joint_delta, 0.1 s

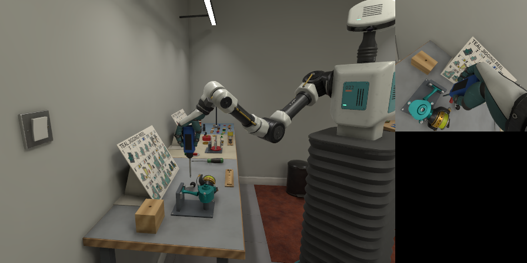R joints 51 9 75 -17 -95 32, 617 -372 1066, -2 -1 -100, 72 -69 -1, 35, tips 16 23 124, 22 73 125, 4 73 126, -13 73 121, -28 69 109. Torso joints 390. Base. Camera 1112 338 1300, -59 -78 -21, -79 61 -2

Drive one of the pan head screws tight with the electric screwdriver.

R491483521482485506485t501538485i498476493m500487496r501494498l500500500
